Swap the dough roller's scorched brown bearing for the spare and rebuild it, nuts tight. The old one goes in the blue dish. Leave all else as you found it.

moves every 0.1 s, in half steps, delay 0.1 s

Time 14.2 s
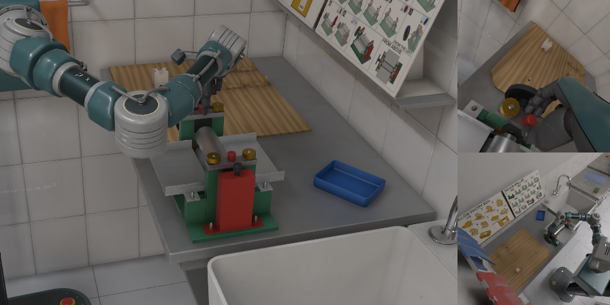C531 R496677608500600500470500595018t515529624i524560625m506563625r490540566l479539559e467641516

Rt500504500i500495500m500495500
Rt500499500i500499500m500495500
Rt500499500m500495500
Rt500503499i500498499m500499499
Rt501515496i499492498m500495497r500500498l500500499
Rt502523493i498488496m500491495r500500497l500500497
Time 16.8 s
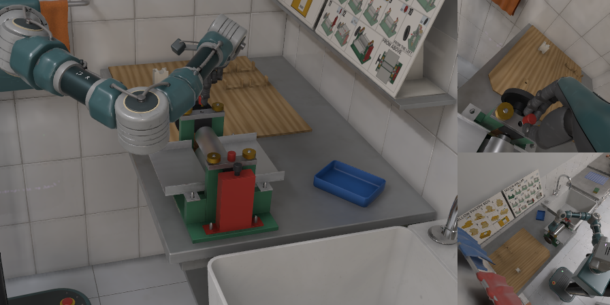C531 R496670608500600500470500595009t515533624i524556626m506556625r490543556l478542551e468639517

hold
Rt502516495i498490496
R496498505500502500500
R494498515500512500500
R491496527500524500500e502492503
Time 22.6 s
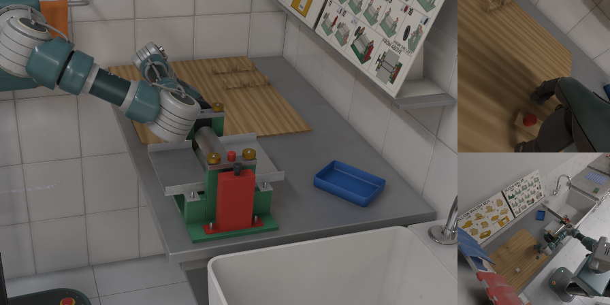C531 R484713659500600500595500530078t515500625i524593626m506592626r490540565l479539558e479664570

hold
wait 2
R498496501
R499478498
R502454496
R519430482e515462483
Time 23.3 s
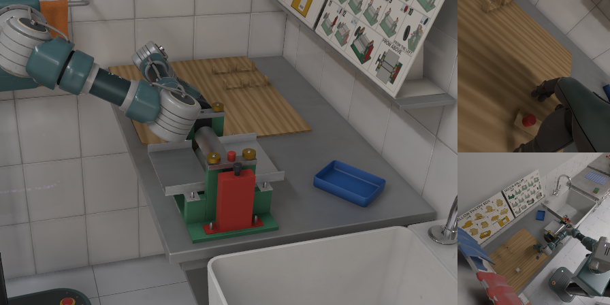C531 R484712659500600500595500530086t515497625i524597626m506597625r490540566l478539559e479664570

R538416468e519448465
R558408450e517442444
R567410440e512444430
R570408430
R568408427
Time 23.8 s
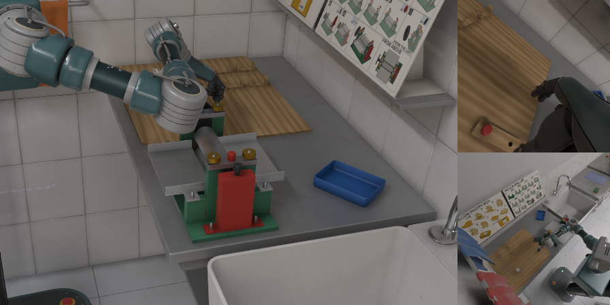C531 R495691649500600500595500530086t515497625i524597626m506597625r490540566l478539559e483651559

R565410424
R563418418
R563436405
R562456394e466470405
R553476383
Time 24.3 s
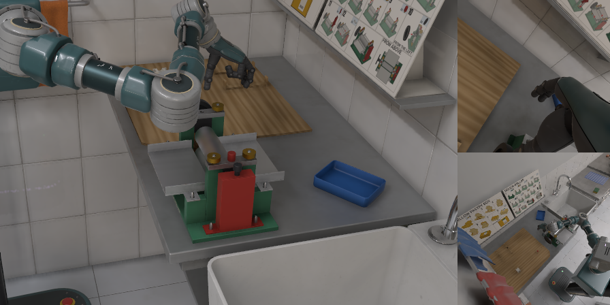C531 R513670628500600500595500530086t515497625i524597626m506597625r490540566l478539559e481640539

R543488376
R530496373
R523498370
R511500367
R503498366
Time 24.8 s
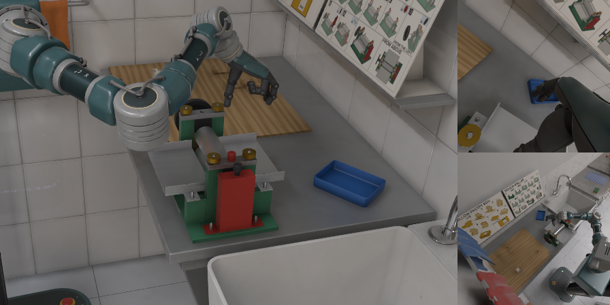C531 R524667595500600500595500530086t515497625i524597626m506597625r490540566l478539559e466636513

R493498367
R484498368
R475500370
R470504374
R469516395
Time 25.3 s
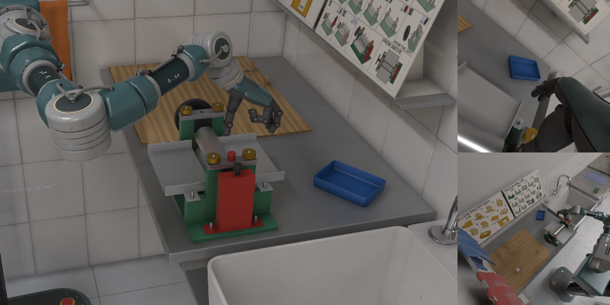C531 R522667560500600500595500530086t515497625i524597626m506597625r490540566l478539559e441630493

R473526422
R484536459
R493540485
R497528500
hold
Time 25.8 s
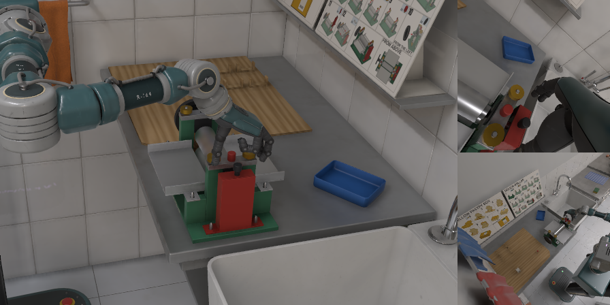C531 R517674543500600500595500530086t515497625i524597626m506597625r490540566l478539559e426623487

hold
hold
hold
R496512501e499508498
R496526501499502498500
R496536501
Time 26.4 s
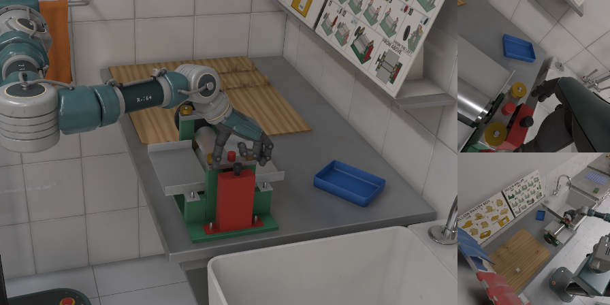C531 R516676542500600500595500530086t515497625i524597626m506597625r490540566l478539559e425624487

R496540501
R497538502
R497532502
R498518501
hold
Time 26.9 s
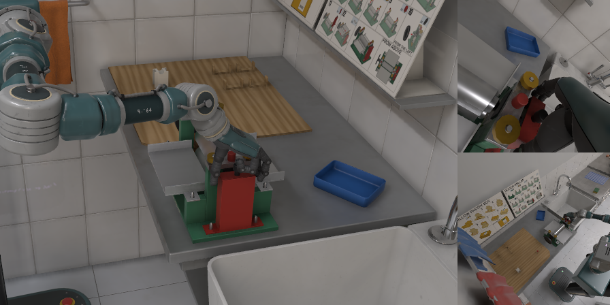C531 R516686542501600499596500529086t515497625i524597626m506597625r490540566l478539559e426625487

R497500502
hold
Ri500498500m500498500
Rt500503500i500496500m500495500
hold
Ri500496500m500495500
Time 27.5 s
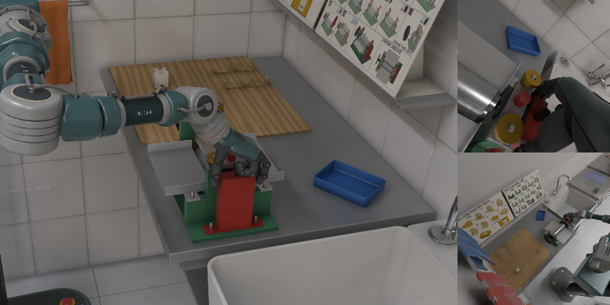C531 R516687542501600499596499529081t515498625i524594626m506594625r490540566l478539559e426625487

Rt500502500i500496500m500495500
Rm500495500
Rt500502500i500496500m500495500
Ri500496500m500501500
Rt500502500i500496500m500501500
Ri500501500
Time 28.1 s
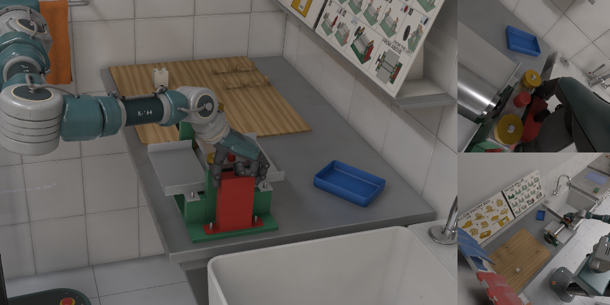C531 R517687542501600499596499529072t515501625i524589626m506589626r490540566l478539559e426625487

Rt500497500i500501500
Rt500506500i499496500m500495499r500500499l501500499
Rt501516500i499491500m500491499r500500497l501500497
Rt501523500i499488500m500488499
R497496502i499488500m500489499r500500497
R497482502t501522499i499487500m500488499r500500497l501500498
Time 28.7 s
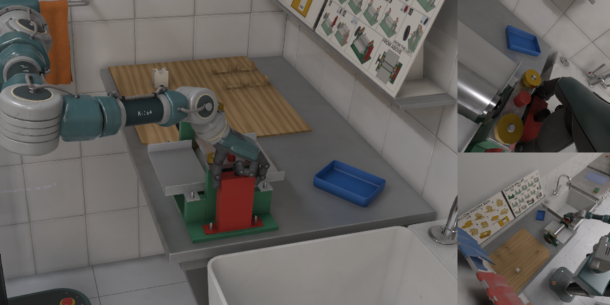C531 R516687542501600499596499529069t515504625i524588626m506588625r490540563l479539557e426625487

R497466502l501501498
R498446501r500500497l500500498
R497432502t500522499r500501497l500500498
R498416501
R497408500r500501498l500501498
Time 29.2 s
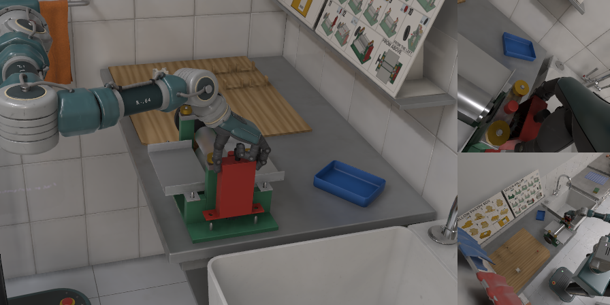C531 R516675543501600500596499529068t515503625i523587626m506587626r490540559l479540554e425624487

R498402501
R497404502
R497404502r500501499l500501499
R498408501
R498424501
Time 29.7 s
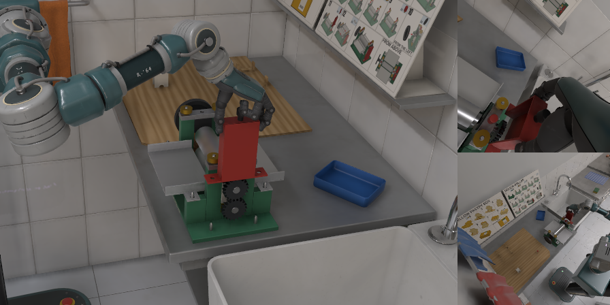C531 R516651542501600500596499529068t515503625i523587626m506587626r490541557l478541552e427625488

R497446502r499501499l500501499
R497470502
hold
hold
hold
R500488520
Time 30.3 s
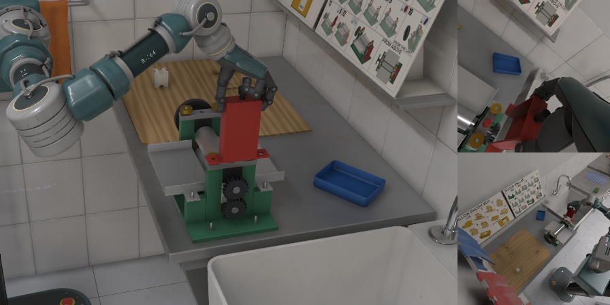C531 R516642543501600500596499529068t515503625i523587626m506587626r489542556l478542551e432626489

R506480541
R515478572
R521486595
R523500608
R523516608
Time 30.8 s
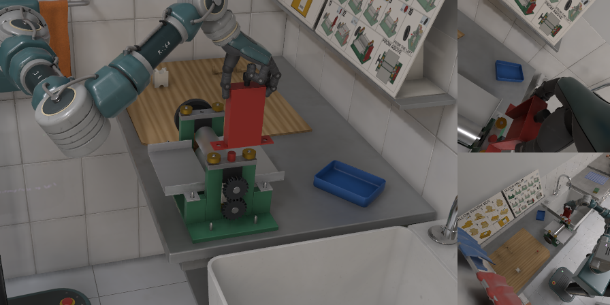C531 R519639555500600500596500529068t515503625i523587626m506587626r489542556l478542551e445628495

R521526605e566502550
R520532604
R521532605
R522536607
R522534607
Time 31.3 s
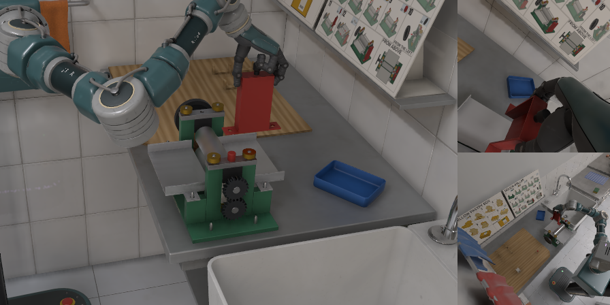C531 R526646582500600500596500529068t515503625i523587626m506587626r489542556l478542551e464631510

R521534605
R521534605499498498500
R521534605e544510580
R521536605
R521538602
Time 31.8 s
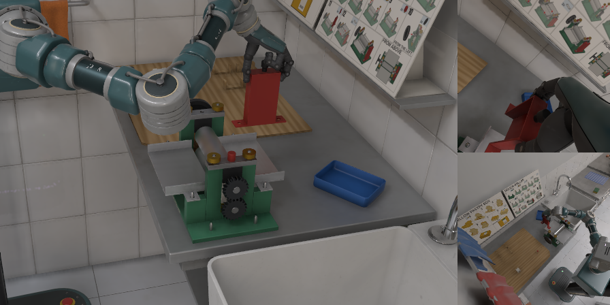C531 R533655610500600499595500530068t515503625i523587626m506587626r489542556l478542551e478635531

R521544602
R522546600
R520548598
R520548598
R520550598
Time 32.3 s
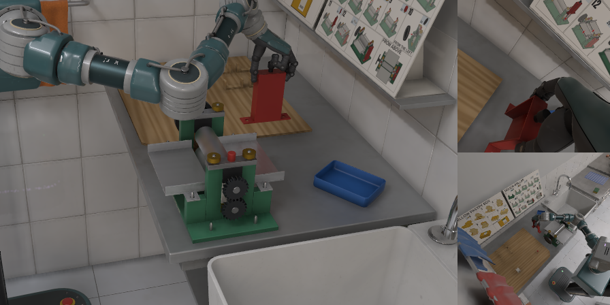C531 R539667635500600499595501530068t515503625i523587626m506587626r489542556l478542551e485640553

R520550598499500498500e503510599
R521548595e498506598
R519542586e494506596
R513538563e490510569
R507532535
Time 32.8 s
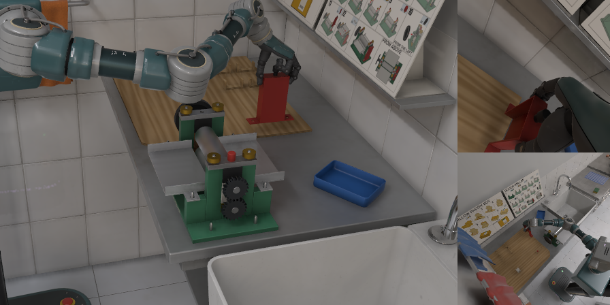C531 R545680660500600498595501530068t515503625i523587626m506587626r489542556l478542551e485642578

R503528513
R500526503
R497516500
hold
hold
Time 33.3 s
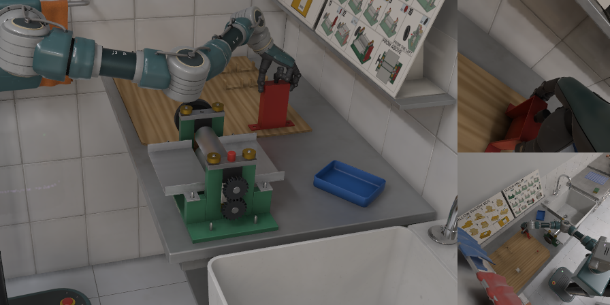C531 R547688664500600498595500530068t515503625i523587626m506587626r489542556l478542551e484645583

hold
R498500501t501517500i500491500m499491499r500501500
Rt500506500i500497500m500497500
Rt500499500i500501500m500501500r500499500
Rt500499500i500502500r500499500
Rt500499500i500502500m500502500
Rt500498500i500502500m500503500
Rt500495500i500507500m500507500r500500501l500499501
Rt500494500i500507500m500508500r500498503
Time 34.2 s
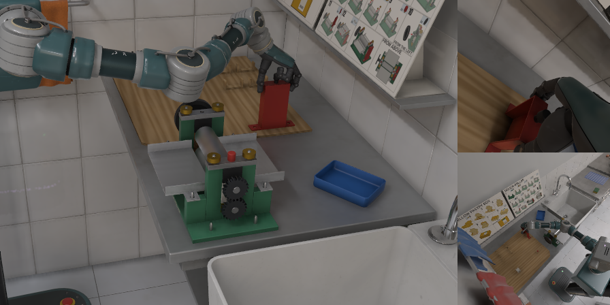C531 R547688665501600498595500530075t515500625i524590626m506590626r490542556l478542551e484645583

R496498501t500497500r500499506l500499504
Rt500501500i500502500l501497504
Rt500502500r500500503l501498506
Rt500501500r500500502l501499504
R498494501r500500502
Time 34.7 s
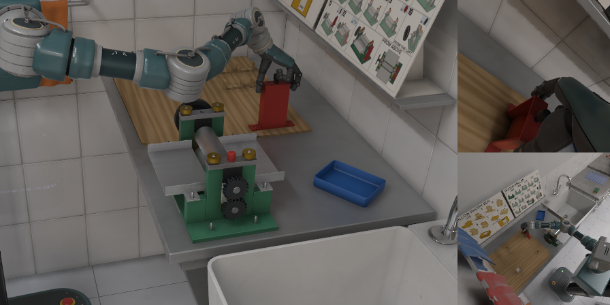C531 R546688665500600498595500530085t515497625i524597626m506597626r490540562l478539557e484645583

R498478501r500500502l501500502
R496458501r500500502
R496446501r500500502
R497448500
R498466501
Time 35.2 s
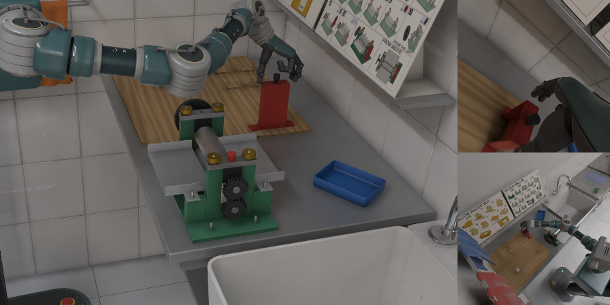C531 R547679665501600498595500530085t515497625i524597626m506597626r490540565l479539559e485642583

hold
hold
hold
R495478496t500501500i500499500m500498500
R492458486500496500500t500507500i500493500m500492500
R482454451500480500500t500510500i500490500m500489500e510486434
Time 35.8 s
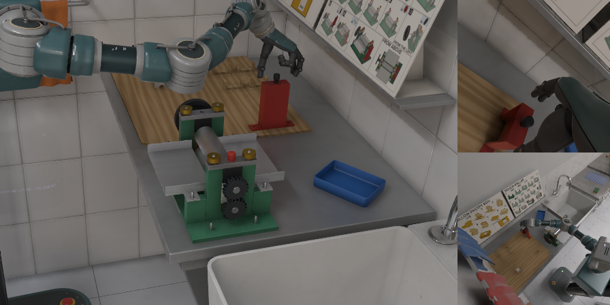C531 R546676664500600498595500530085t515497625i524597626m506597626r490540566l479539560e485640584

R470470412500464500500t500510500i500490500m500488500e509502384
R462484380500454500500t500509500i500490500m500488500e499514352
R459492369501448502500t500509500i500490500m500488500e485516347
R458496368501446502500t500508500i500490500m500495500
R457496369500446503500t500508499i500495499m500494499
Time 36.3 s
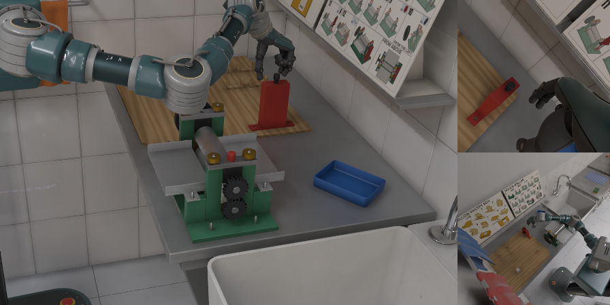C531 R540669642501600499582500557054t515511625i524581626m506579626r490540566l479539560e485640555

R457498369500446503500t500498499m500498499
R457498369500446503500t500504499i500495499m500494499r500500499l500500499
R458498368501446502500t500501500i500498500m500498500r500500501l500501500
R458496368501446502500t500505500l500501500
R458496368500446503500t500505500i500499500m500498500r500500501
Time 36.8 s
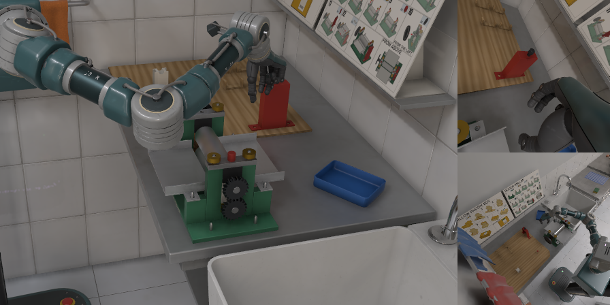C531 R530668608501600500547500588040t515517624i524573625m506572625r490540565l479539559e472642523

R458496368498446501500t501513498i499494499m500494499r500500497l500500498
R458496368498444501500t500501500i500499500m500500501r500500499l500499500
R458496368501444502500i500502501m500503501
R459498369500446503500r500500502
R463504377500450503500m500502500r500500501
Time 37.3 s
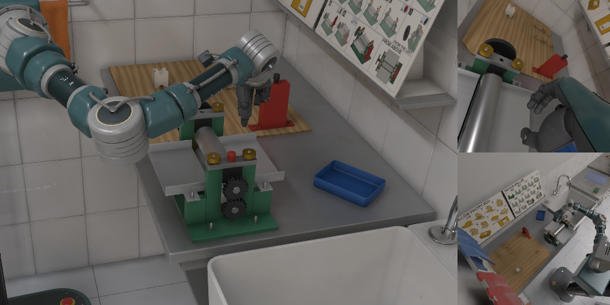C531 R519667575502600500501500600033t515523624i524571625m506571625r490540565l478539559e457639505

R469518405500460503500
R477536434500472503500
R487546467498486501500
R493544488
R497528500
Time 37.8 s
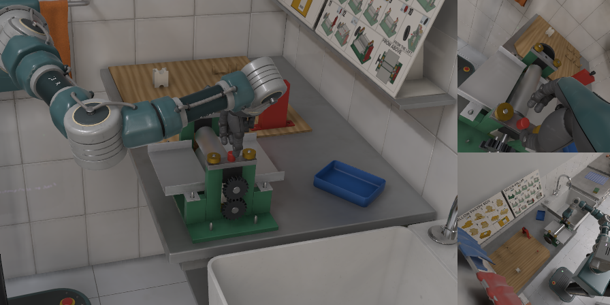C531 R513673553501600501471499596037t515521624i524573626m506573625r490540566l478539559e450637499

hold
hold
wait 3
R496498501
hold
hold
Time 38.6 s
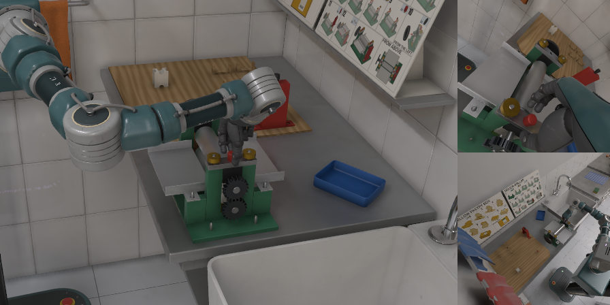C531 R513677553500600500471500596037t515521624i524573626m506573625r490540566l478539559e449638499

R497498502
hold
Rt500503501i500496500m500497500
Rt500505501i500494500m500495500e503494500
R498498501t500505500i500494500m500495500
R498498501t500506500i500493500m500495500
Rt500506500i500494500m500495500
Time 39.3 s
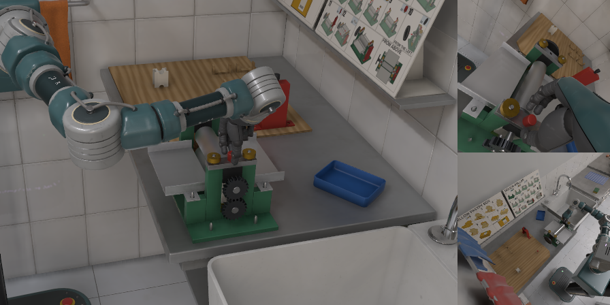C531 R513677553500600501471500596027t515525625i524567626m506568625r490540566l478539559e449637499

Rt500505500i500493500m500495500
Rt500505500i500493500m500495500
Rt500506500i500493500m500495500
Rt500501500i500493500m500495500
Rt500500499i500498499m500494500
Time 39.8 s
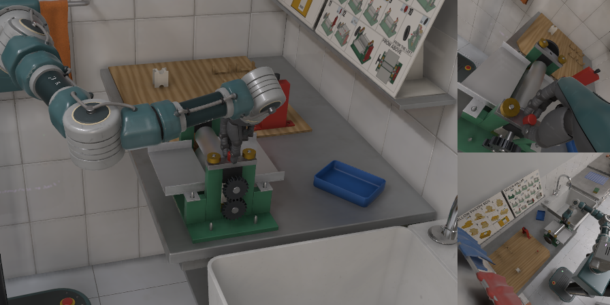C531 R513677553500600500471500596013t515531625i524558626m506561626r490540566l478539559e449637499

Rm500494500
Rt500505499i499495499m500499500
Rt501517496i498490498m500496497r500500499l501501499
Rt502525492i497486496m499492495r500500497l501500497
Rt502525492i497487495m499491495
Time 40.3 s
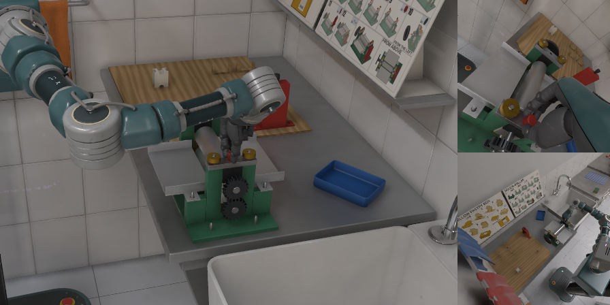C531 R513677553500600500471500596010t515532625i524555627m507557626r490540565l479539559e449637499

R498496501t502525491i497486494m499490495r500500497l501500497
R497494502i497485494r500500497l501500497
R497492502i496485494m500489495
R497490502t503528489i495485494m499488494r500500497l500500498
R497490502t504530487i494485493m499486493r500501497l500500498
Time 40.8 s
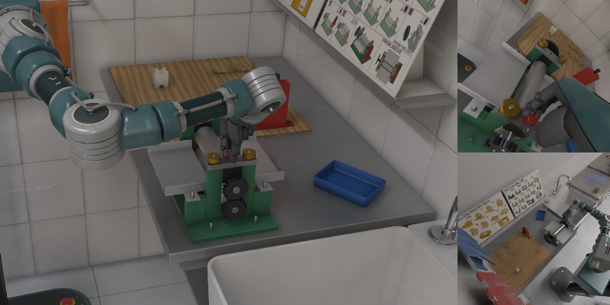C531 R513676553500600501471500596007t514533625i525554626m506557625r490540561l479539555e449637499

R498494501i495484493
R498494501r500501498l500501498
Rt505530487i497481492m500485492r500501498
R500494503
hold
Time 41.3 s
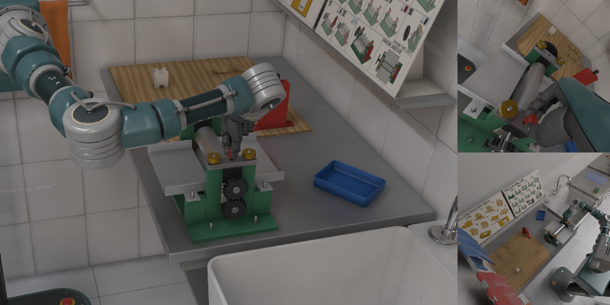C531 R513675553500600500471500596008t514534624i520557627m504557625r490541557l479540552e450637499

R498498501m502486493r499501499l500501499
R496498501
hold
Rt502532486m499487493r500501499l500501500
hold
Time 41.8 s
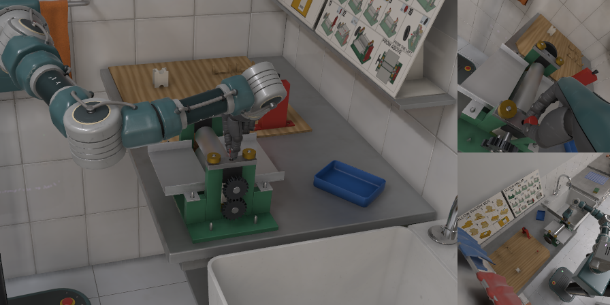C531 R513674553500600501471500596009t516532625i517556626m507557625r490542556l478541551e450637499

hold
R497490502t501530487m499488494
R496482501t500529488i503482492m499489494
R496476501t500528489m500489495
R498476501i501484493m500490495
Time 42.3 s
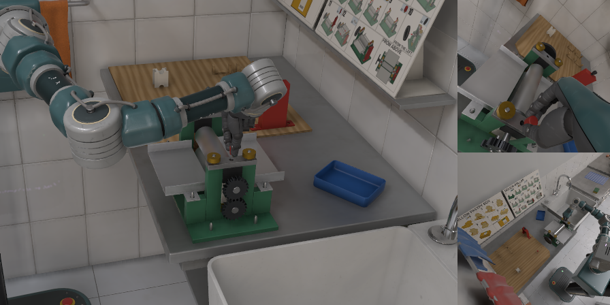C531 R513672553500600500471500596007t514533625i522553626m505557625r490543556l478542551e450636499

R498484501t500526490i498494498m500487494
Rt503523491i499501501m499482491
R496498501t503520492i501504502m499480490
Rm499481491
R496498505
